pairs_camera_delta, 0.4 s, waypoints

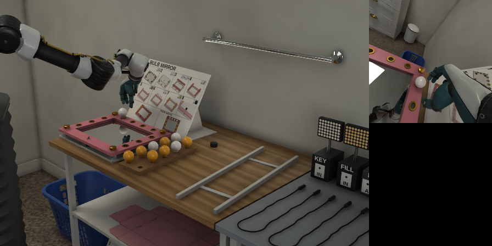R -248 -88 2219, 0 94 34, -47 -30 83, 49, tips 15 14 124, 24 78 125, 6 79 125, -10 40 66, -21 40 59. Base. Camera 779, -1 -94 -34

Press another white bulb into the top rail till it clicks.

position x=+0 y=+0 z=+1 grip=+1 thumb thumb_x=+0 thumb_y=+0 thumb_z=+0 index index_x=+1 index_y=+0 index_z=+0 middle middle_x=+0 middle_y=+0 middle_z=+0 ring ring_x=+0 ring_y=+0 ring_z=+0 little little_x=+1 little_y=+0 little_z=-1 | base forward=+0 left=+0 turn_left=-3.2
